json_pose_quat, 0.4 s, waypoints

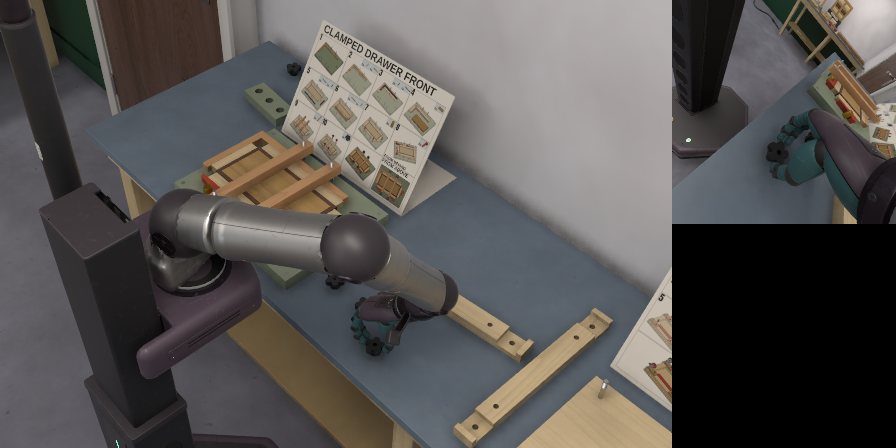R 325 -194 33, 1 0 -100, -25 97 0, 35, tips 15 21 125, 23 71 125, 6 71 125, -10 40 66, -21 40 59. Base. Camera -438 -948 1440, 47 53 -71, 75 -66 0
{"arm": {"position": [0.325, -0.194, 0.033], "rotation": [0.003, -0.127, 0.992, 0.000], "gripper": 0.035, "thumb": [0.015, 0.021, 0.125], "index": [0.023, 0.071, 0.125], "middle": [0.006, 0.071, 0.125], "ring": [-0.010, 0.040, 0.066], "little": [-0.021, 0.040, 0.059]}, "base": [0.000, 0.000, 0.000]}

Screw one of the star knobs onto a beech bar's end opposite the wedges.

{"arm": {"position": [0.325, -0.194, 0.023], "gripper": 0.016, "thumb": [0.016, 0.030, 0.123], "index": [0.024, 0.067, 0.125], "middle": [0.006, 0.066, 0.124], "ring": [-0.010, 0.040, 0.065], "little": [-0.021, 0.040, 0.058]}, "base": [0.000, 0.001, 0.000]}
